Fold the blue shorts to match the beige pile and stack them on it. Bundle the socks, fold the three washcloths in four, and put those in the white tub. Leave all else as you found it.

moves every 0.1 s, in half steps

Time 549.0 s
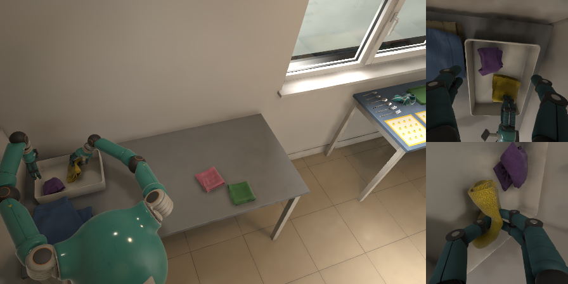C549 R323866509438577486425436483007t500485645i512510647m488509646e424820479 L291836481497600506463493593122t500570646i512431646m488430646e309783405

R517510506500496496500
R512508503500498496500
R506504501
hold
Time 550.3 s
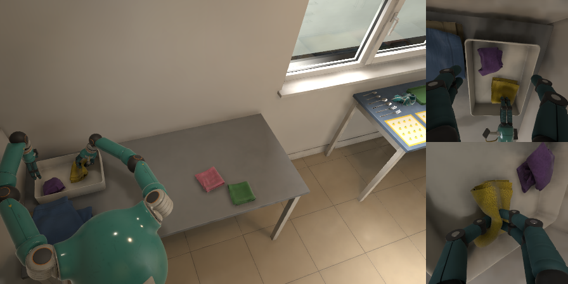C549 R331873511451586486418449476007t500484645i512509646m488508646e423819479 L291836481497600506463493593122t500570646i512431646m488430646e309783405

R516520505505496484500
R514518504505496484500
R513518505506496483500
R510516503506496483500
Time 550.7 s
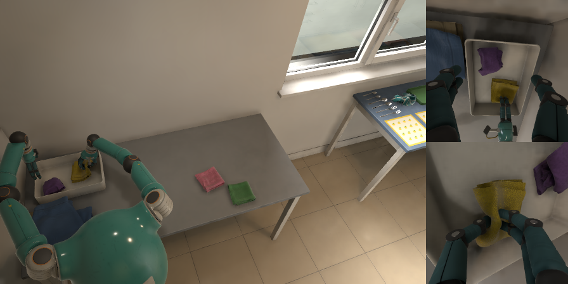C549 R334877512462592488413460472007t500484645i512509646m488508646e418817477 L291836481497600506463493593122t500570646i512431646m488430646e309783405

R508514502506498483500
R508514502506498483500
R506512501507498485500
R504510500504498489500
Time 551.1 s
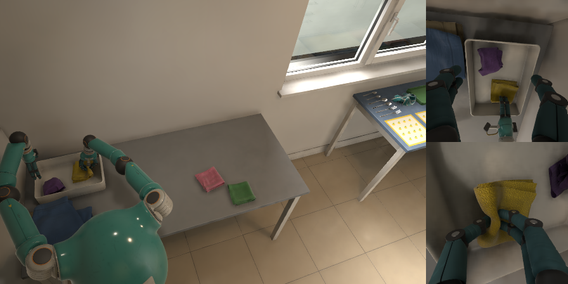C549 R335880512472595491410470469007t500484645i512509646m488507646e410814472 L291836481497600506463493593122t500570646i512431646m488430646e309783405

R504508500502498492500e458482465
hold
R500500500501500498500
R502502501501500498500
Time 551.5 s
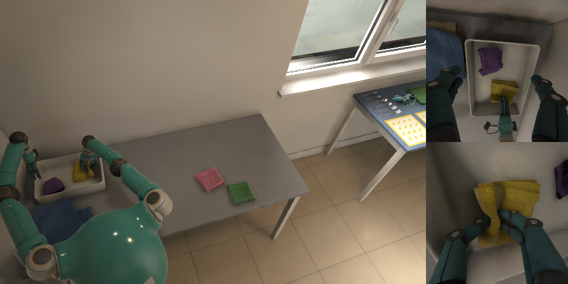C549 R336881512475597491409474468007t500484645i512509646m488507646e405811467 L291836481497600506463493593122t500570646i512431646m488430646e309783405

hold
hold
R498498499m500490496
Rt500507496i500497498m500498498
R498498499501500498500t500494499i500512500m500513500
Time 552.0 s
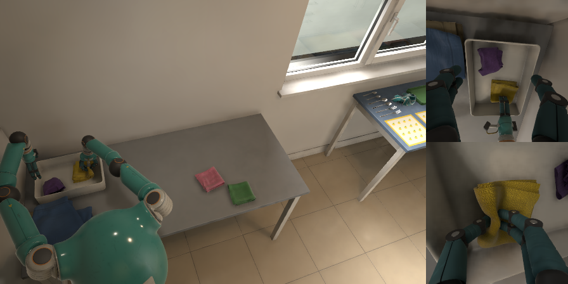C549 R336881512476597492409474468008t500483646i512509646m488507646e404811467 L291836481497600506463493593122t500570646i512431646m488430646e309783405

R501498498t500485500i500522501m500523501
R499496497t500484501i500522501m500524501
R500496500t500488500e491494492
R500498500501500498500t500495500i500506500m500506500e491494492
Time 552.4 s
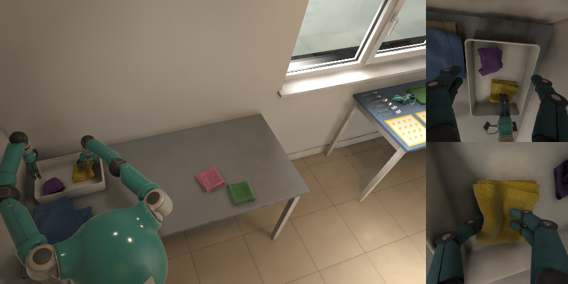C549 R336880512477597492409475468046t500468646i512531647m488531647e403810466 L291836481497600506463493593122t500570646i512431646m488430646e310783405

R499498497t500499500e499500502
R501502498499500497500e506504506
Re501500503
R500498500e496498495
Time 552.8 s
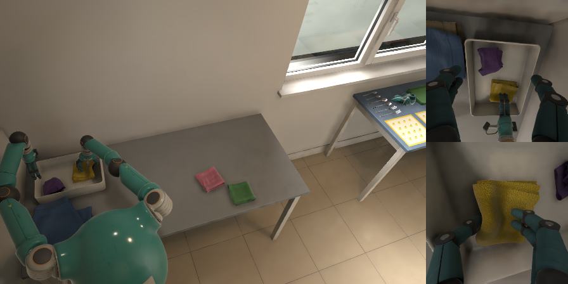C549 R336881511478597492408477468049t500466646i512532647m488532647e403811467 L291836481497600506463493593122t500570646i512431646m488430646e309784405

Re492492490
hold
R501502498
hold
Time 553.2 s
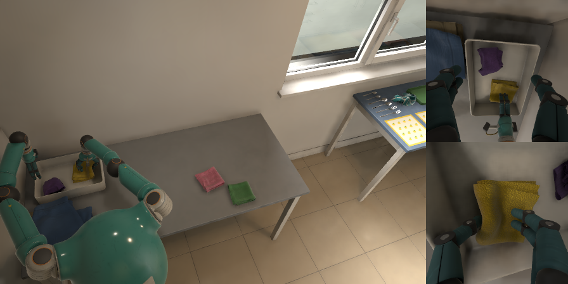C549 R336880511478597492408477468049t500466646i512532647m488532647e402810465 L291836481497600506463493593122t500570646i512431646m488430646e309783405

hold
R499494497501500498500e523504521
R502490497e544510540
R510488495e548508541
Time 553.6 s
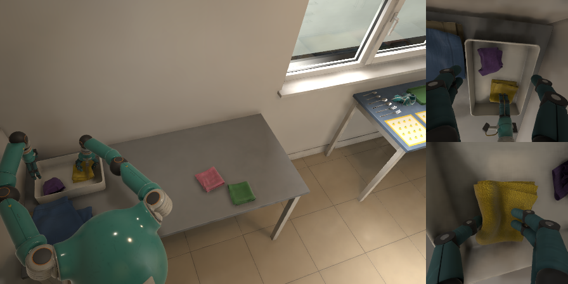C549 R336879511479597493408478468049t500466646i512532647m488532647e407811470 L291836481497600506463493593122t500570646i512431646m488430646e309783405

R510482495500500500500e542506535
R512474496
R516478496
R514472497
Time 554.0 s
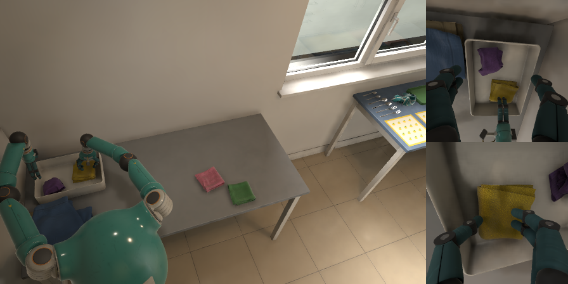C549 R339874510479598493408478468049t500466646i512532647m488532647e416811477 L291836481497600506463493593122t500570646i512431646m488430646e309783405

R512472496
R512474496500498500500
R512474496
R510474495
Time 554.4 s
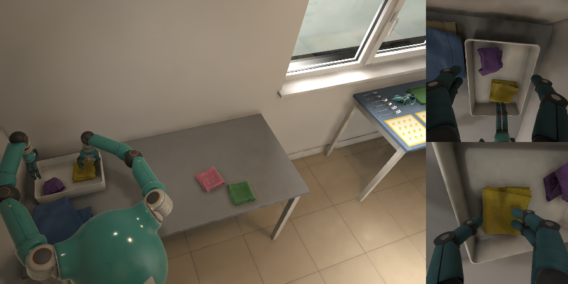C549 R341868509479597493408478467049t500466646i512532647m488532647e421810481 L291836481497600506463493593122t500570646i512431646m488430646e309783405

R510476495498498499500
R507482497
R504486498
R501492498
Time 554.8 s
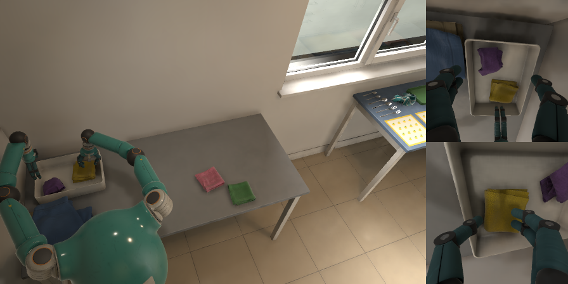C549 R343864508479598493409478466049t500466646i512532647m488532647e424808482 L291836481497600506463493593122t500570646i512431646m488430646e309783405

hold
hold
R502492497t500499500i500501500m500501500 L505504496499506502500t500496500i500505500m500505500
R505482491500498500500 L509506489498512503500t500488500i500512500m500513500
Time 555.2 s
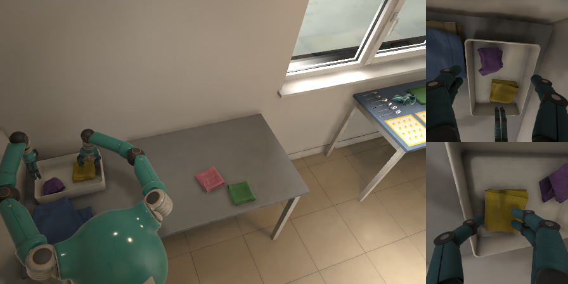C549 R343863508479598493409478466049t500466646i512532647m488532647e424808482 L291836481497600506464493593122t500570646i512431646m488431646e309783405

R509474485 L514510485497518505500i500512500m500513500
R512468479500498500500 L518512483496524507500t500492500i500512500m500512500
R515468474500498500500 L520514479495528509500t500495500i500512500m500513500
R519470469500496500500 L521516477495530509500t500495500i500512500m500513500
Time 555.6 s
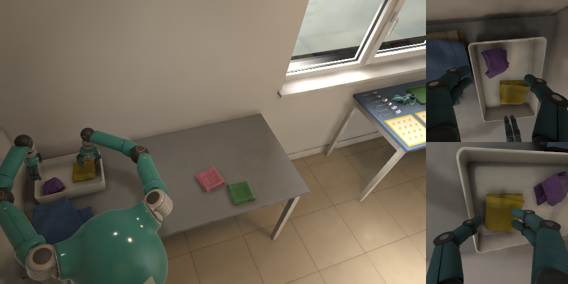C549 R345856504479598493409478464050t500466646i512533647m488533647e429806485 L295838477492600504482494598092t500557646i512448647m488448646e305783400

R522480464498496499500 L523518477493530508500t500494500i500512500m500512500
R521490461498494499500 L523516477491530504500t500492500i500512500m500512500
R524498456500492500500 L523516477488530500500t500491500i500512500m500511500
R526500453500492500500e533502511 L522516476488530500500t500491500i500505500m500505500
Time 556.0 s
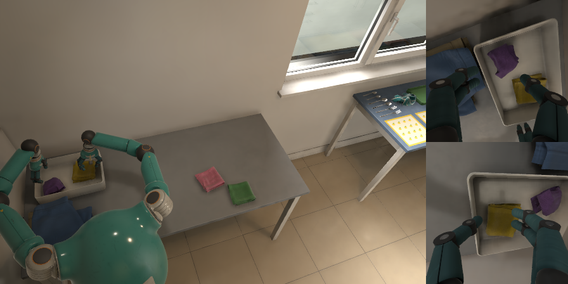C549 R350853497480598492410478461050t500466646i512533647m488533647e436807488 L299841473489599501502499600072t500550646i512461647m488461646e302783397

R526502448498492499500e532502510 L523516477488530500500t500491500i500504500m500504500
R528502442498492499500e530504509 L523516477487530499500t500491500
R531502437498492499500 L523518477488530497500t500500499m500501500
R532500435500492500500 L522516478488530497500t500496499i500506499m500505499
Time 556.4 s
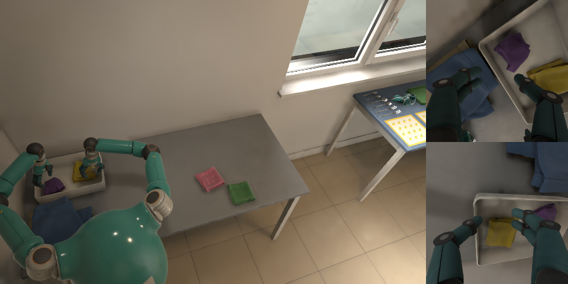C549 R357853483480598491413478455050t500466646i512533647m488533647e443808490 L305846467489599494527509596056t500539646i512466647m488466646e301784396

R534502432498492499500 L523514477487530499500t500498500i500501500m500500501
R537502427498492499500 L523516477487530499500t500493500i500503500m500503500
R536502424498490499500 L523516477489530498500t500497500i500498500m500499500
R535502423500492500500 L521516477489528498500t500497500i500501500m500502500
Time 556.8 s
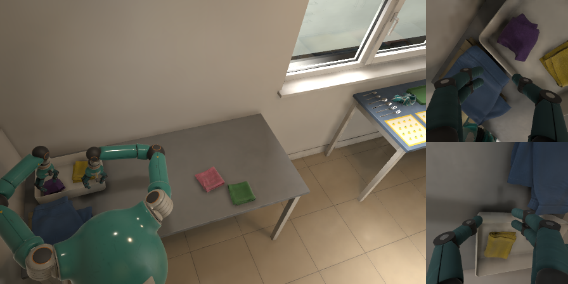C549 R365854467481598490416478450050t500466646i512533647m488533647e448810490 L310849462487598488548516586049t500535645i512469646m488469647e300785396

R532502428500494500500 L520514479489524498500t500499500i500498500m500498500
R530504434498494499500 L518512483489522498500
R526504448498494499500 L513510487491518499500
R518502462 L510508492496512500500
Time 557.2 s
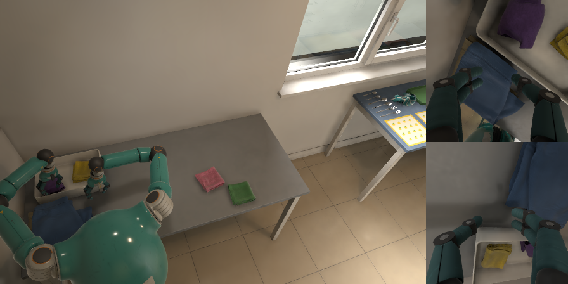C549 R371854455481598489418478447050t500466646i512533647m488533647e449811490 L313851458486598484561521576050t500534645i512467646m488467647e300786396

R510500480 L505504496498506499500
hold
L500500500
hold
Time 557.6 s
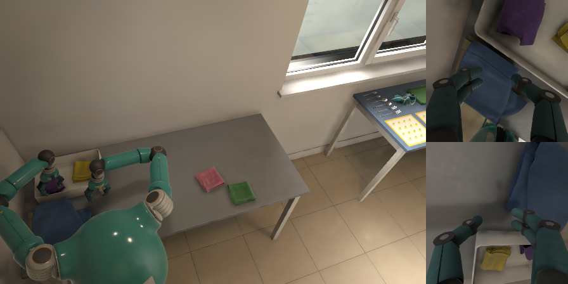C549 R372854451482598489419478446050t500466646i512533647m488533647e450811490 L314852457485597483564522574050t500534645i512467646m488467647e300786396

hold
B500499500
B499497499
B498495499
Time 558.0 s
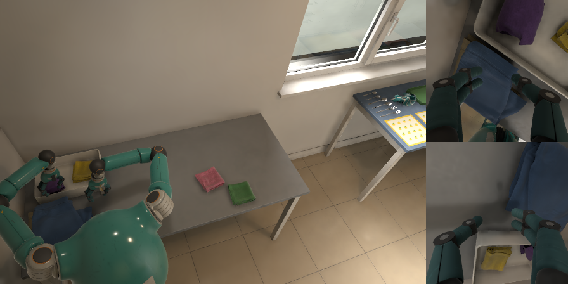C549 R373854451482598489419478446050t500466646i512533647m488533647e450812490 L315852457486598483564522574050t500534645i512467646m488467647e301786396

B498493498
B498491498
B497489498
B496487497
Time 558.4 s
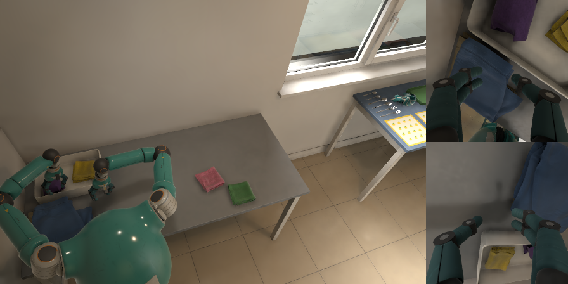C549 R378854453482598489418478447050t500466646i512533647m488533647e454811491 L319852459486598483564522573050t500534645i512467646m488467647e305786398

B496485497
B495483496
B494482496
B494480496
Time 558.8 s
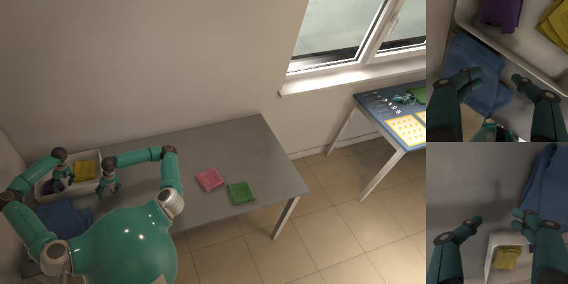C549 R386854456481598489418478448050t500466646i512533647m488533647e463811493 L328852463485597483565522572050t500534645i512467646m488467647e312786402

B494478495
B493476495
B493475494
B492473494
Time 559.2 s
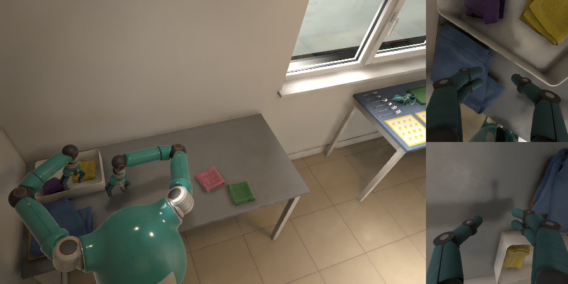C549 R398854460481598489417478449050t500466646i512533647m488533647e475812496 L340852468485597484566522571050t500534645i512467646m488467647e323786406

B492472494
B491470494
B491469493
B490468492
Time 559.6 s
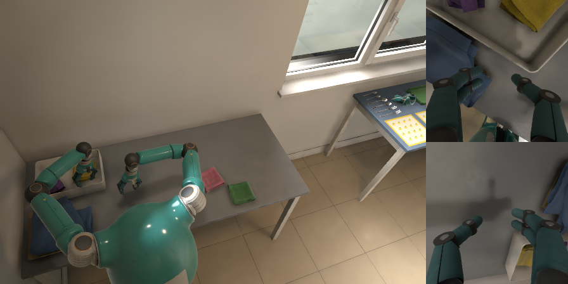C549 R413854464481598490416478451050t500466646i512533647m488533647e490812498 L355852473485597484568522570050t500534645i512467646m488467647e336786412

B490467492
B490465493
B490464493
B489463492
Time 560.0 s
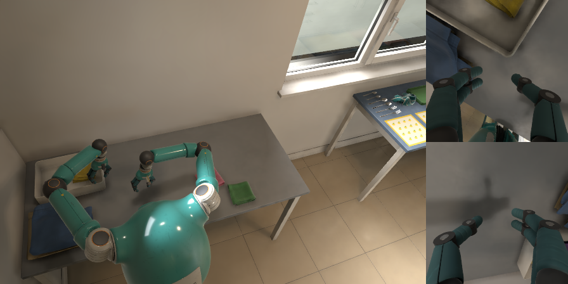C549 R430854469481598490415478452050t500466646i512533647m488533647e508811501 L373852479484597484569522568050t500534645i512467646m488467647e352786419

B489462491
B488462491
B488461491
B488461492
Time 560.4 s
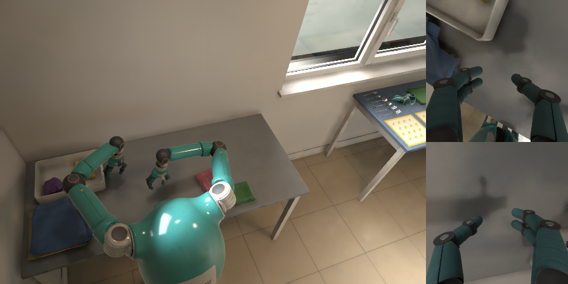C549 R450854473480598491413478455050t500466646i512533647m488533647e528812504 L392852485484597485571522566050t500534645i512467646m488467647e370786425

B489460492
B488460491
B488459491
B488459491
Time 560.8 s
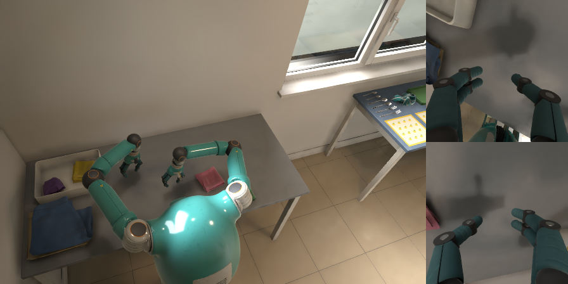C549 R470854478480598491412478457050t500466646i512533647m488533647e549812506 L413852491483597485573522565050t500534645i512467646m488467647e389786432

B488459491
B488459491
B488459491
B488460491
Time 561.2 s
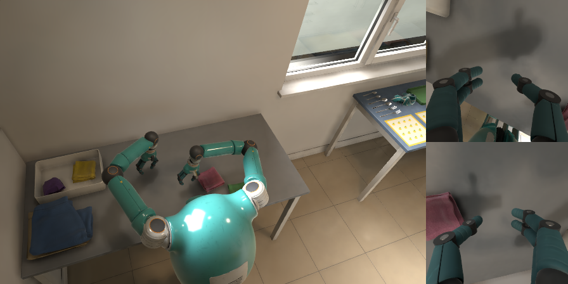C549 R490854482480598492411478459050t500466646i512533647m488533647e570812508 L434852497483597486575522563050t500534645i512467646m488467647e408786438

B488460491
B488460491
B488461491
B489462491
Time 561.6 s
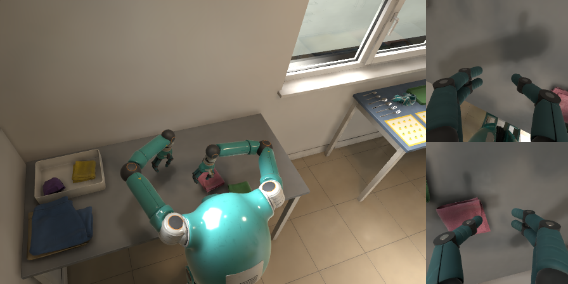C549 R508854485480598492410478462050t500466646i512533647m488533647e591812509 L452852501483597486576522561050t500534645i512467646m488467647e427786444

B489462492
B489463492
B489464492
B490465492
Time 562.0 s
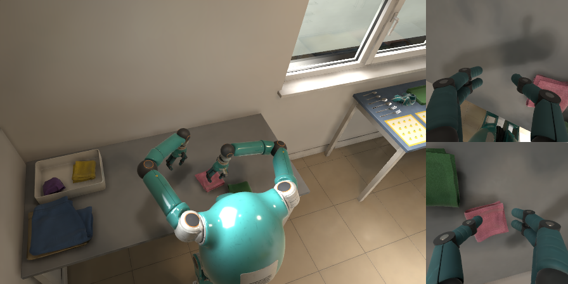C549 R527854487480598493409478464050t500466646i512533647m488533647e610812510 L471852505482597486578522559050t500534645i512467646m488467647e445786449

B490466493
B490467493
B491469493
B491470493
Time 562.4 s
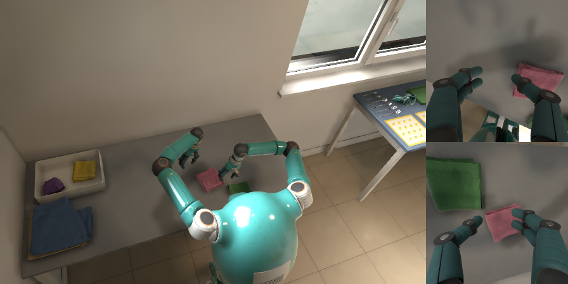C549 R546854490479598493408478466050t500466646i512533647m488533647e628812510 L490852509482597487579522557050t500534645i512467646m488467647e461786452

B492471494
B492472494
B492474494
B493476494
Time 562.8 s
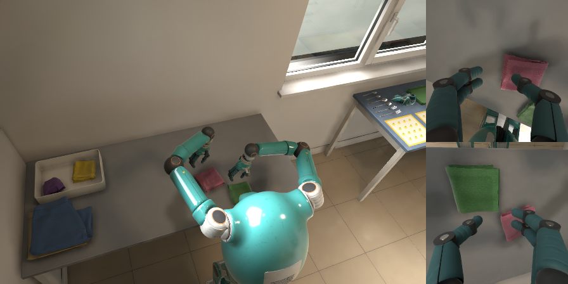C549 R558854491479598493408478468050t500466646i512533647m488533647e642812510 L503852511482597487580522556050t500534645i512467646m488467647e474786455

B494478495
B494480496
B494481496
B495483496
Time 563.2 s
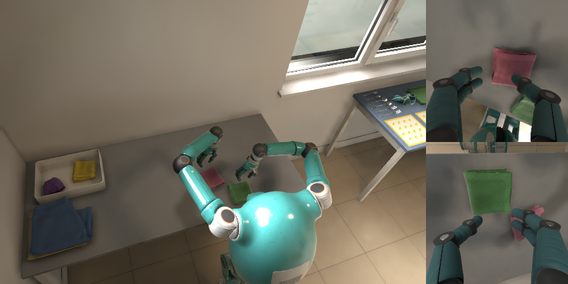C549 R570854492479598494407478469050t500466646i512533647m488533647e653812510 L515852513482597487581522554050t500534645i512467646m488467647e485786457

B496484496
B496486497
B496489498
B497491498
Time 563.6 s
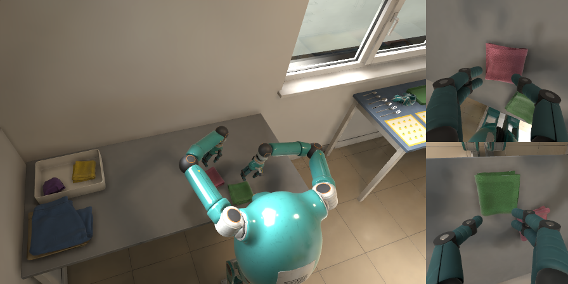C549 R576854492479598494407478470050t500466646i512533647m488533647e660812509 L522852514481597488581522554050t500534645i512467646m488467647e491786458

B498493498
B499494499
hold
B499498500
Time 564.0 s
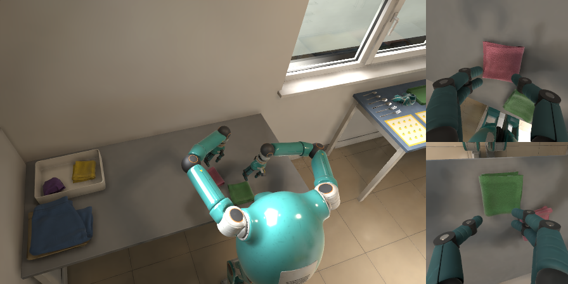C549 R579854493479598494407478470050t500466646i512533647m488533647e663812509 L524852514481597488581522554050t500534645i512467646m488467647e494786459

hold
hold
R500500500
hold
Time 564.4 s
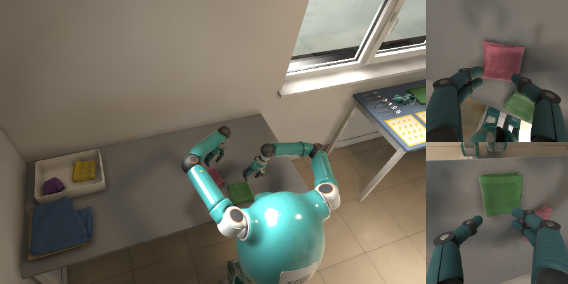C549 R579854492479598494407478470050t500466646i512533647m488533647e664811509 L524852514481598488582522554050t500534645i512467646m488467647e494786459

hold
hold
R501510498 L504510499
R501520496 L508522500
R502530492 L512534501500502500500
